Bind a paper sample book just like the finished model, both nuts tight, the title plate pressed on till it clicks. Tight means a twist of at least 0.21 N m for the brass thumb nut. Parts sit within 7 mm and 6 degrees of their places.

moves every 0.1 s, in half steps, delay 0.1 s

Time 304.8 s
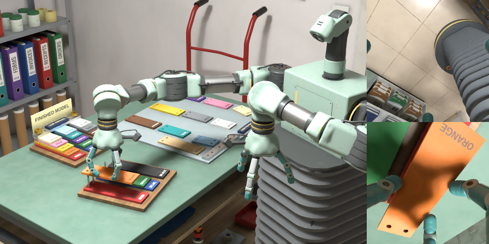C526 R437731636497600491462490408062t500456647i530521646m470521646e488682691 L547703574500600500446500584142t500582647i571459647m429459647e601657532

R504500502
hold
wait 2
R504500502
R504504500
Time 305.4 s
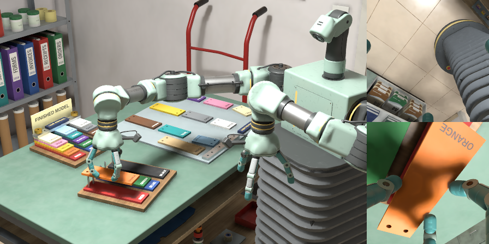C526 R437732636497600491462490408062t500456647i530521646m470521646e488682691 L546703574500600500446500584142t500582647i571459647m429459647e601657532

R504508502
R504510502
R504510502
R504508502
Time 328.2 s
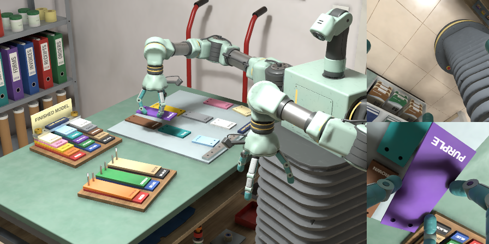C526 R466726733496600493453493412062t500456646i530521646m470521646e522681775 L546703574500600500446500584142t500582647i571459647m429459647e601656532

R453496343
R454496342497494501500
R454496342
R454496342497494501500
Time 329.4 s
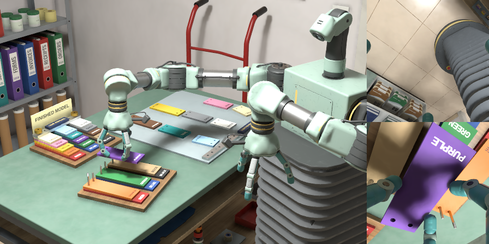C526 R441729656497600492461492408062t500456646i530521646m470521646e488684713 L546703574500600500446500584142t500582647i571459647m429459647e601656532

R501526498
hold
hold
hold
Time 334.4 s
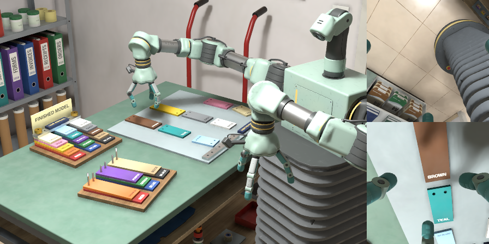C526 R461725767505600502591494540085t500449647i544525647m457525647e526681778 L546703575500600500446500584142t500582647i571459647m429459647e601656532

R532496655500400500500
R530498650499404502500
R527504626499418502500m499500500
R520510595502438501500
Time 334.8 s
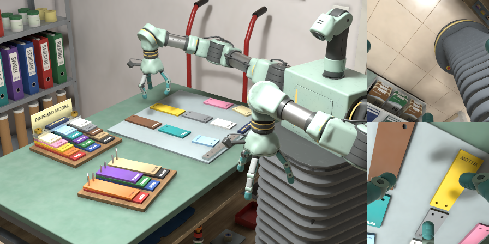C526 R466725793503600504556495583086t500449647i544525647m456526647e533682782 L546703575500600500446500584142t500582647i571459647m429459647e601657532

R512510553502464501500
R506504522
hold
hold
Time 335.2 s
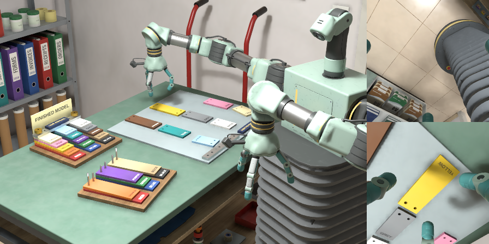C526 R467727800502600504542495591086t500449647i544525647m456525647e534682783 L546703574500600500446500584142t500582647i571459647m429459647e601657532

hold
B501500499
B508504491
B521510477
B535516462
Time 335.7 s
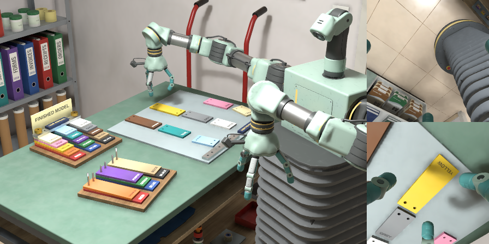C526 R469727801502600504543495590086t500449647i544525647m456525647e535682782 L545702575500600500448500585142t500582647i571459647m429459647e596657529

B544519453
B545520452
B540518457
B528513470
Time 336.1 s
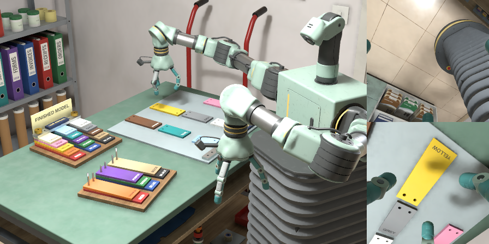C526 R475727801503600505554494584086t500449647i544525647m456525647e540682776 L523703567501600501458500591142t500582647i571459647m429459647e568657518

B513506485
hold
hold
hold
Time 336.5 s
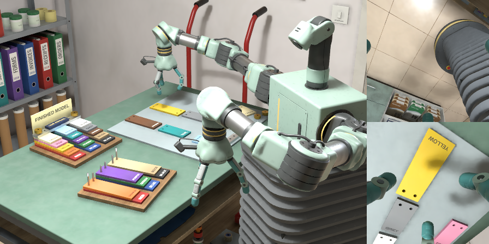C526 R479727804503600504557495582086t500449647i544525647m456525647e542683776 L517702568500600500462500593142t500582647i571459647m429459647e563656516

hold
hold
hold
hold
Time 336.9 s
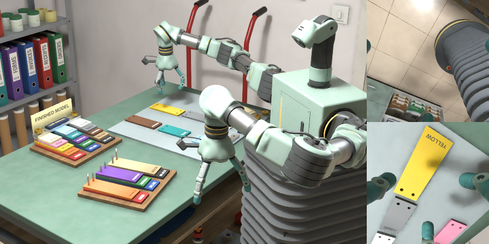C526 R478727803503600504557495582086t500449647i544525647m456525647e541682775 L516703567501600500462500593142t500582647i571459647m429459647e563657516

hold
R506518500
R505538498
R505558498
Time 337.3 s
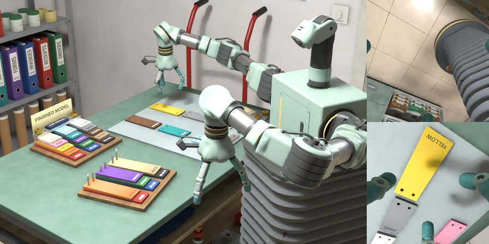C526 R479729803503600504557495582086t500449647i544525647m456525647e542683776 L517703568500600500462500593142t500582647i571459647m429459647e563656516

R504562500 L501500498
R506564500
R508562501
R506554500
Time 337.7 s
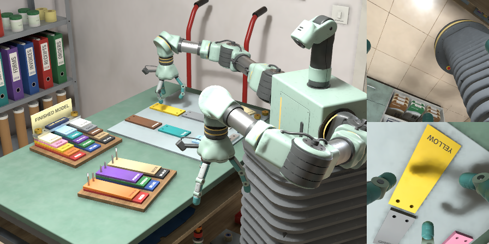C526 R479740804503600504557495582086t500449647i544525647m456525647e544685776 L517703568501600500462500593142t500582647i571459647m429459647e563657516

R504544500
R503528499
R503516499
hold
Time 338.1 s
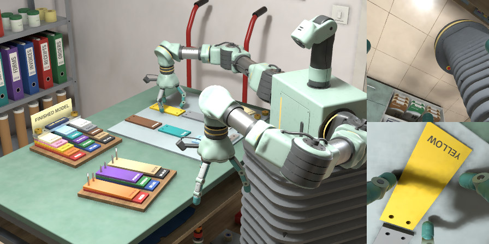C526 R480748804503600504557495582086t500449647i544525647m456525647e544686776 L517703568500600500462500593142t500582647i571459647m429459647e563657516

hold
hold
Rt500504500i496498500m504498500 L503498499
Rt500512500i490494500m510494500
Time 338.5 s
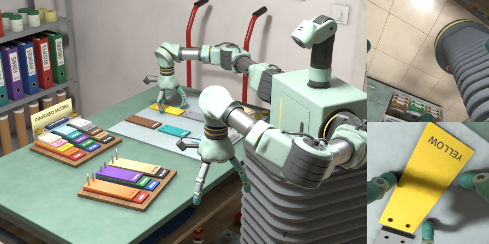C526 R480749804503600504557495582085t500449647i543525647m456525647e544686776 L517703568500600500462500593142t500582647i571459647m429459647e563657516

Rt500512500i490494500m510494500
Rt500512500i491494500m510494500
Rt500502499i498498499m502498499
Rt500505498i495496498m505496498
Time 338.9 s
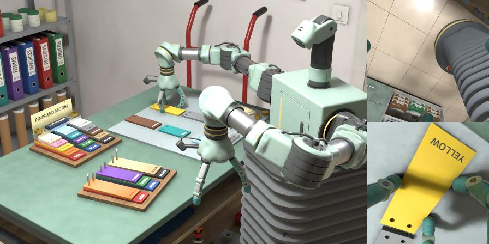C526 R479749804503600504557495582069t500455647i535522647m465522647e544686776 L517703568501600500462500593142t500582647i571459647m429459647e563657516

Rt500508498i493494498m507494498
hold
Rt500511499i493494499m507494499
hold
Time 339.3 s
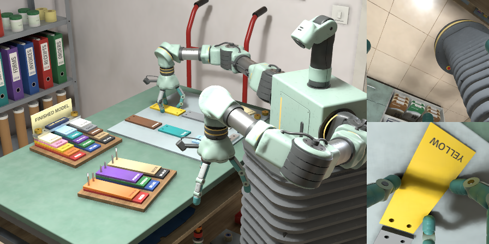C526 R480749804503600504557495582064t500455646i531520646m469520646e544686776 L517703568500600500462500593142t500582647i571459647m429459647e563657516

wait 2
R503494499t500509499i497495499m503495499
R503484499t500508499i498496500m502496500
R503462499
R503438499t500507499m501496500
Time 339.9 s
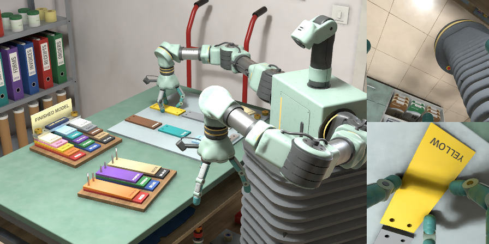C526 R479748804503600504557495582063t500455647i530521646m470521646e544685776 L517703568501600500462500593142t500582647i571459647m429459647e563657516

R503418497i499496499e495494496
R503412493500502500500m500497499
R498410475500510500500i500497499
R489418450500524500500t500506499
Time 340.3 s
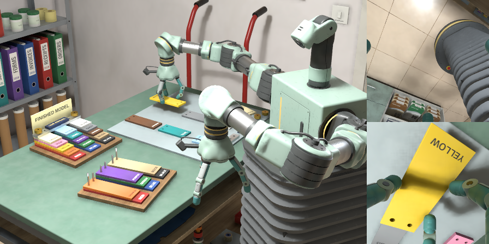C526 R480735803502600504558495581063t500455647i530521646m470521646e544684776 L517703568500600500462500593142t500582647i571459647m429459647e563657516

R475442409501546498500
R466470375501562498500
R462490354501574498500
R461496347500576500500
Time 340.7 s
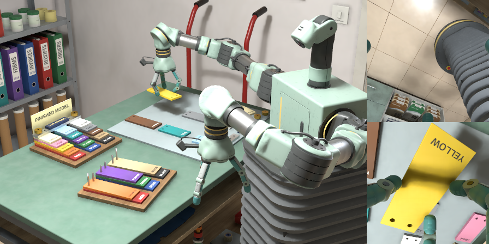C526 R475726787504600504578494562063t500456647i530521646m470521646e540682775 L517703568501600500462500593142t500582647i571459647m429459647e563657516

R461496345498578499500
R461496347498578499500
R462496347498578499500
R462496347498578499500
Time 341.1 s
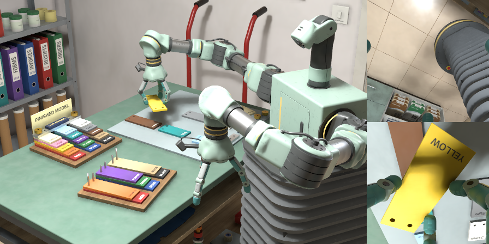C526 R467726761506600502598494521063t500456647i530521646m470521646e531680771 L517703568501600500462500593142t500582647i571459647m429459647e563657516

R462496347498580499500
R462496347498580499500
R461494347498580499500
R462496347498578499500
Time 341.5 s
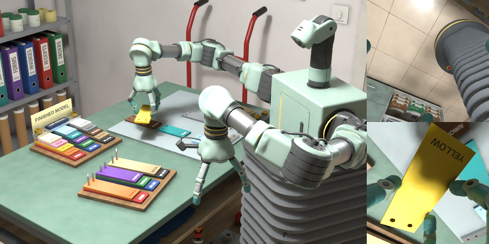C526 R460726734506600498596493474063t500456647i530521646m470521646e518678763 L517703568501600500462500593142t500582647i571459647m429459647e563657516

R461496347498578499500
R462496347498578499500
R461496347498578499500e416500410
R462496349498578499500
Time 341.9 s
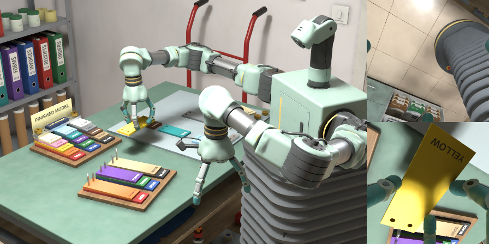C526 R453726707506600495574492433063t500456647i530521646m470521646e503679750 L517703568501600500462500593142t500582647i571459647m429459647e563656516

R462496349498578499500
R462496347499578502500
R462496347499578502500
R462496347497578501500
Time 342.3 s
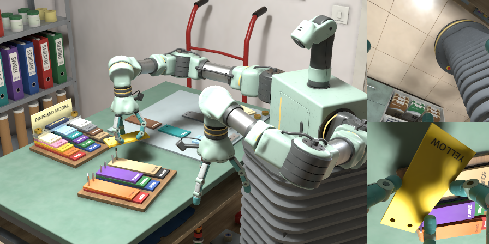C526 R445726680503600492536492407063t500456647i530521646m470521646e491680732 L517703568500600500462500593142t500582647i571459647m429459647e563656516

R462496347497580501500
R462496347497578501500
R465496353499576502500
R468498365499570502500
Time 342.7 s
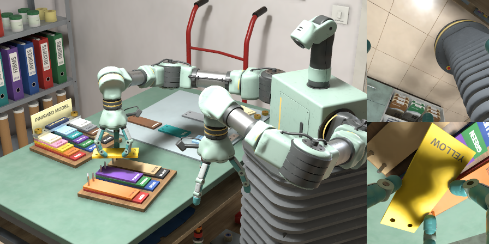C526 R438726654499600491489491401063t500456647i530521646m470521646e482682709 L517703568501600500462500593142t500582647i571459647m429459647e563656516

R478512404499550502500
R489524443499530502500
R497522481
hold
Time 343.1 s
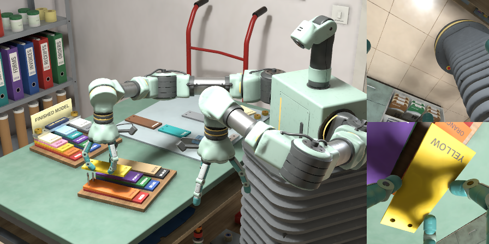C526 R433729637496600492461491408063t500456647i530521646m470521646e480684695 L517703567500600500462500593142t500582647i571459647m429459647e563656516

R501500503
hold
hold
R504500500498498499500
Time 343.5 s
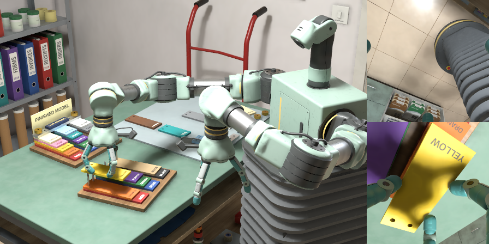C526 R433729637496600491461491408063t500456647i530521646m470521646e480684695 L517703568500600500462500593142t500582647i571459647m429459647e563656516

R508502501
R507504503499498497500
R506504502
R502504501
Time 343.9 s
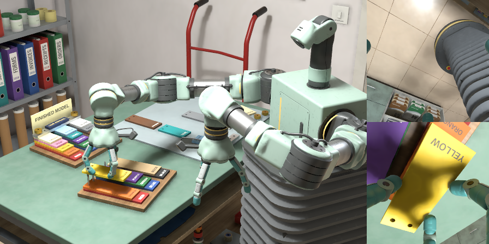C526 R434730637497600491462490408063t500456647i530521646m470521646e480685696 L517703567500600500462500593142t500582647i571459647m429459647e563656516

R503504499
hold
hold
hold
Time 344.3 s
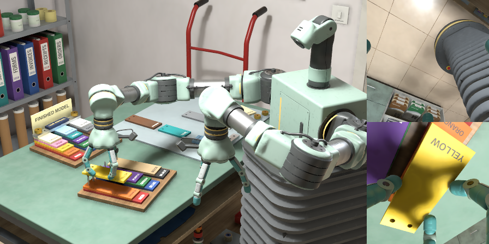C526 R434731637497600491462490408063t500456647i530521646m470521646e480686696 L517703567500600500462500593142t500582647i571459647m429459647e563656516

R503494503498500499500
R502490505497498497500
R502492505
R503496503
R504502502
